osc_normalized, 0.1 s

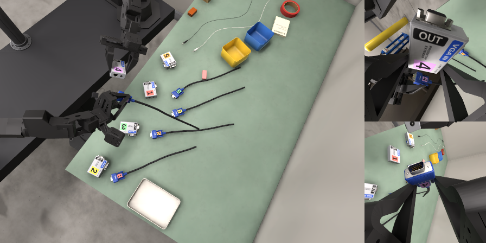R 424 41 253, 10 87 -48, 12 47 88, 30. L 324 106 241, 24 -72 -65, 65 62 -44, 49. Camera 732 -132 992, -16 30 -94, 78 63 7

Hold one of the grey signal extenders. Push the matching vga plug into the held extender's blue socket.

[-0.048, 0.004, 0.019, 0.075, 0.207, -0.093, 0.40, 0.018, -0.029, 0.113, -0.101, 0.060, 0.075, -0.19]
